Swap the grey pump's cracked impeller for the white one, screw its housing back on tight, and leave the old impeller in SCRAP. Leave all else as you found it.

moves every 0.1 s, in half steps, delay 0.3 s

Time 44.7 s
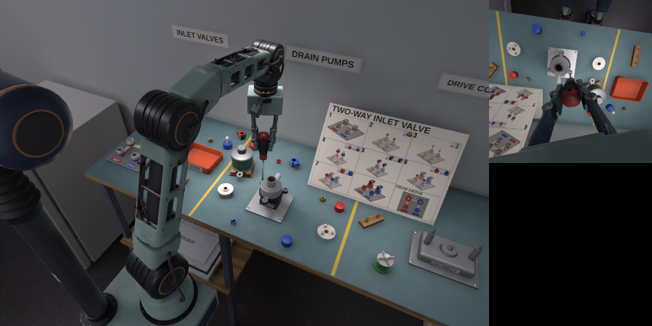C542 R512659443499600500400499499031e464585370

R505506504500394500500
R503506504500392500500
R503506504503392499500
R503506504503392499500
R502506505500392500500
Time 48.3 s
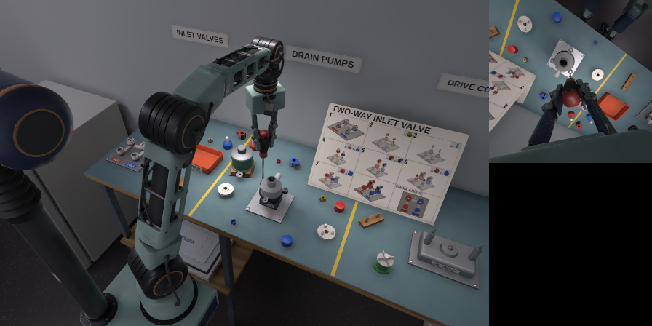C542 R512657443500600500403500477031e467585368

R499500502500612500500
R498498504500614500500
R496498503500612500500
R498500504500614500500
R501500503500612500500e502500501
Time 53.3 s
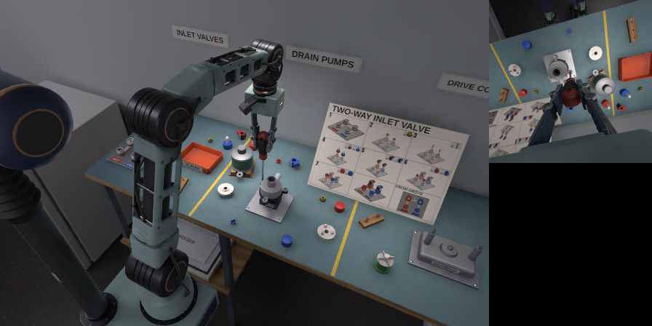C542 R511658443500600500406500533031e460585372

R504504500501384498500
R504504500501386498500
R505504503501386498500
R503504504501386498500
R503504504500388500500
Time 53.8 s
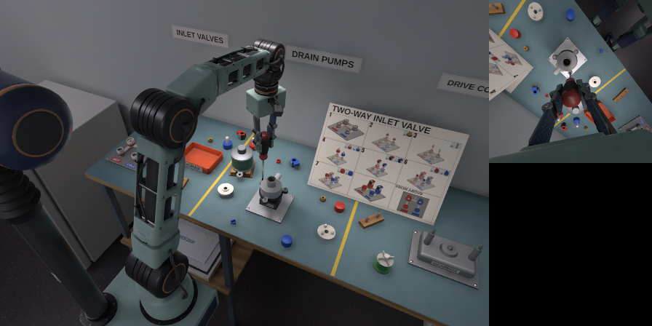C542 R513658443499600500424499435031e462585372

R503504504501386498500
R501504503501386498500
R501504503500386500500
R501504503500392500500
R501504503500424500500
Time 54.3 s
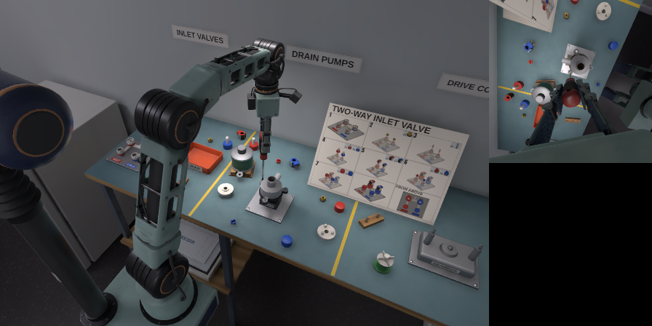C542 R513658444501600499518499402031e464585371

R500506500500456500500
R500506500500474500500e522502486
R500508500500478500500e541504475
R503506499500478500500e551508472
R503504499502486501500
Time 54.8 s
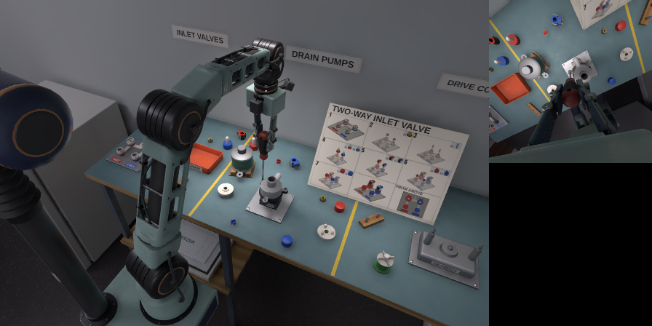C542 R513658444501600500577499436031e465586371

Re517502488
R500504500500498500500
R502504501
R502504501500500500500
R500498500500506500500
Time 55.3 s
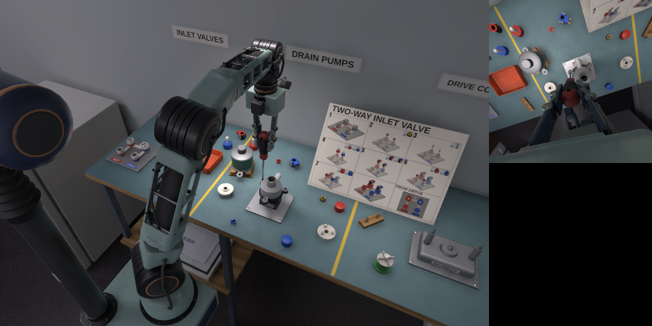C542 R513658444501600500584499446031e473587366

R500490500500516500500
R500488500500530500500
R500494500500546500500
R503500499500572500500
R502500496500596500500
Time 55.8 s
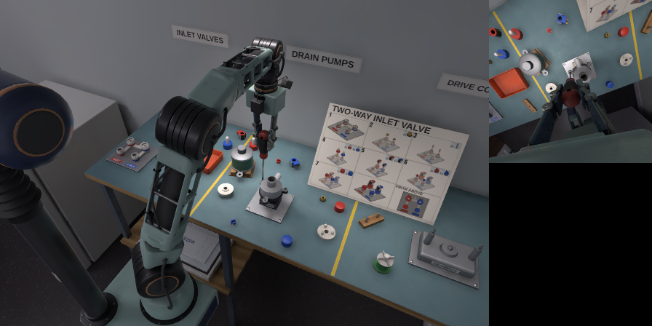C542 R513657444501600500579499439031e474587366

R500498496500608500500
R500498496498612499500
R501500498498612499500
R499500497500610500500
R497500496500612500500
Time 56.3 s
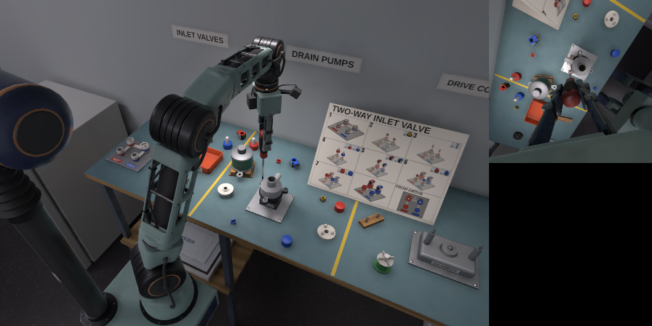C542 R513657444501600500513500401031e471586366

R497500496500612500500
R498500499500612500500
R498500499500608500500
R498500499500610500500
R497500501500612500500
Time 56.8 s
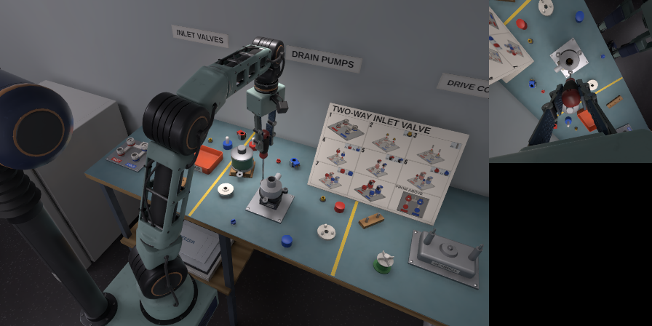C542 R512657443500600500421500439031e468585368

R497500501500612500500
R497500501500612500500
R497498501500612500500
R496498503500612500500
R496500503500612500500
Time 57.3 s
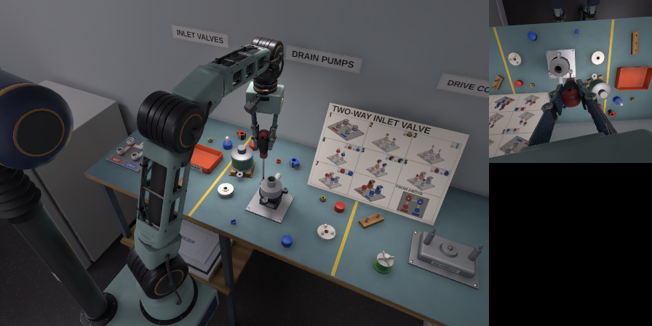C542 R512657443500600500407500536031e466585368

R499500502500610500500
R501500503500612500500
R501498503500610500500
R500500504500610500500
R501500503500612500500e502502501
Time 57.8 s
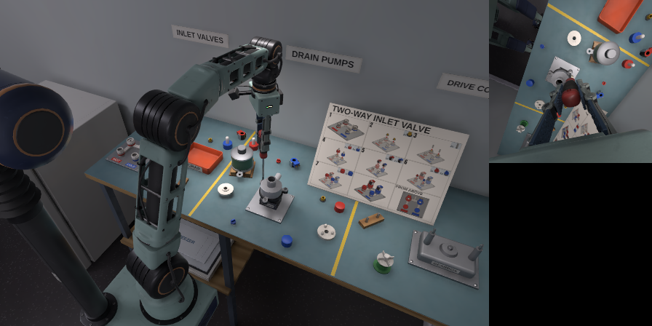C542 R511657444500600500484500599031e464585369

R501500503500612500500
R502498501500610500500
R501498503500612500500
R504500502500610500500
R504500500500612500500
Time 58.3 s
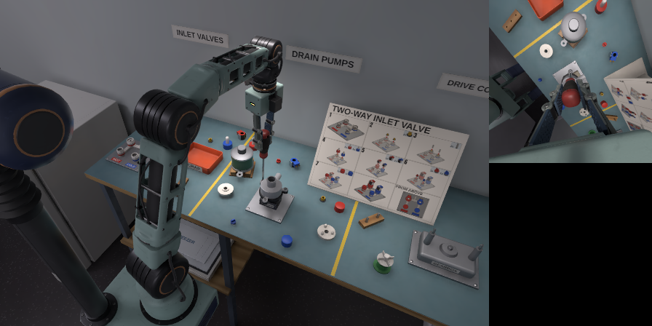C542 R512657444500600500577499564031e464585370

R503500499500608500500
R503500499498582499500
R503500499498544499500
R500500500500524500500
R500500500500518500500e484498510
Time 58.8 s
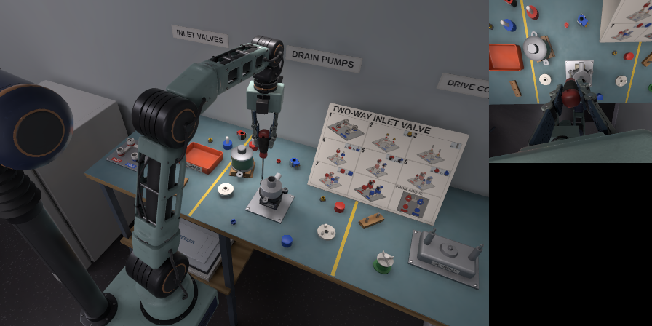C542 R512657444500600500595500470031e463585372

R501502498500518500500e471500524
R499502502500518500500e462504528
R500500500499512497500
R501500498
R504506497
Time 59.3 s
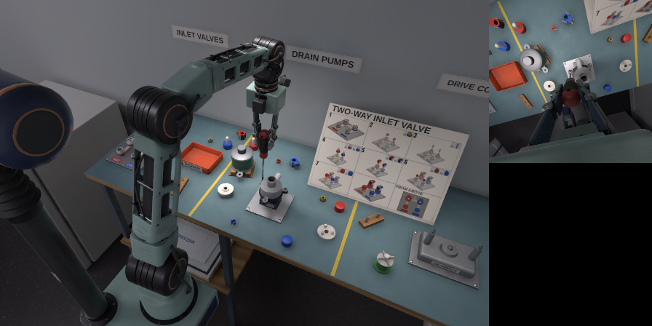C542 R513657444500600500586500449031e459585375

R500512500502498501500
R499508502500480500500
R499506502500454500500
R499506502499424502500
R498506499500400500500
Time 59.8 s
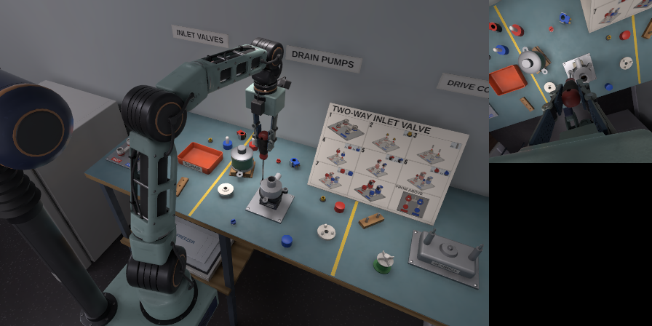C542 R513658444501600500585499448031e456586377

R496506498500390500500
R496506498500386500500
R498506499499386502500
R498506499497388501500
R499506497498386499500
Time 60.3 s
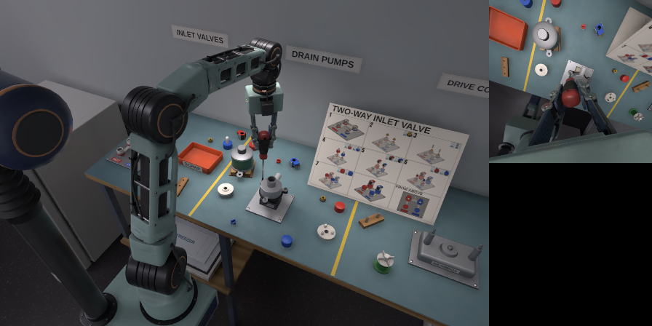C542 R512658445501600501596499526031e457585375

R500506496500386500500
R500506496500388500500
R502506496498384499500
R501506498498384499500
R502506496498384499500
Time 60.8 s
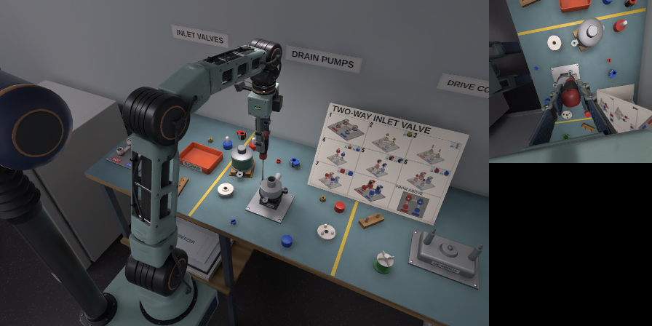C542 R511658444500600501527499596031e459585373

R504506497498384499500
R504506497500386500500
R505506498500386500500
R505506498501386498500
R504506500501386498500
